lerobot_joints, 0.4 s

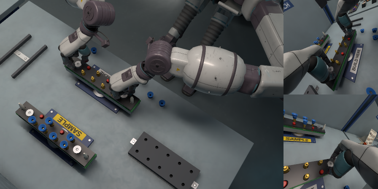R joints 143 41 -97 113 67 -99 106, 752 -143 102, 0 1 -100, 80 -60 0, 8, tips 20 38 153, 24 78 154, 9 54 81. L joints 137 49 -91 113 80 -62 31, 741 86 102, 2 2 -100, -80 60 0, 8, tips 23 -38 153, 23 -79 154, 9 -54 81. Torso joints 269. Base. Camera 1088 428 1058, -36 -27 -89, -63 78 2
{"right_j1.pos": 142.8, "right_j2.pos": 41.1, "right_j3.pos": -97.3, "right_j4.pos": 113.2, "right_j5.pos": 67.1, "right_j6.pos": -99.0, "right_j7.pos": 105.5, "right_grip.pos": 7, "right_thumb_x.pos": 19.9, "right_thumb_y.pos": 37.5, "right_thumb_z.pos": 152.8, "right_index_x.pos": 23.6, "right_index_y.pos": 78.1, "right_index_z.pos": 154.4, "right_middle_x.pos": 9.0, "right_middle_y.pos": 53.7, "right_middle_z.pos": 80.8, "left_j1.pos": 137.2, "left_j2.pos": 49.1, "left_j3.pos": -90.8, "left_j4.pos": 113.2, "left_j5.pos": 79.6, "left_j6.pos": -61.9, "left_j7.pos": 31.4, "left_grip.pos": 7, "left_thumb_x.pos": 23.2, "left_thumb_y.pos": -38.5, "left_thumb_z.pos": 152.8, "left_index_x.pos": 23.3, "left_index_y.pos": -79.3, "left_index_z.pos": 154.3, "left_middle_x.pos": 9.0, "left_middle_y.pos": -54.0, "left_middle_z.pos": 81.2, "t1.pos": 269.1, "forward.pos": 0.0, "left.pos": 0.0, "turn_left.pos": 0.0}

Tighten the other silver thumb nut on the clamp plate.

{"right_j1.pos": 143.4, "right_j2.pos": 39.0, "right_j3.pos": -97.8, "right_j4.pos": 111.5, "right_j5.pos": 68.8, "right_j6.pos": -103.0, "right_j7.pos": 110.3, "right_grip.pos": 0, "right_thumb_x.pos": 24.2, "right_thumb_y.pos": 49.7, "right_thumb_z.pos": 149.7, "right_index_x.pos": 25.0, "right_index_y.pos": 69.0, "right_index_z.pos": 152.5, "right_middle_x.pos": 9.0, "right_middle_y.pos": 56.0, "right_middle_z.pos": 79.1, "left_j1.pos": 136.3, "left_j2.pos": 49.6, "left_j3.pos": -89.8, "left_j4.pos": 111.7, "left_j5.pos": 84.1, "left_j6.pos": -59.7, "left_j7.pos": 22.8, "left_grip.pos": 0, "left_thumb_x.pos": 23.2, "left_thumb_y.pos": -53.0, "left_thumb_z.pos": 149.3, "left_index_x.pos": 25.8, "left_index_y.pos": -66.6, "left_index_z.pos": 150.7, "left_middle_x.pos": 9.0, "left_middle_y.pos": -56.3, "left_middle_z.pos": 78.1, "t1.pos": 267.6, "forward.pos": 0.1, "left.pos": -0.1, "turn_left.pos": 0.0}
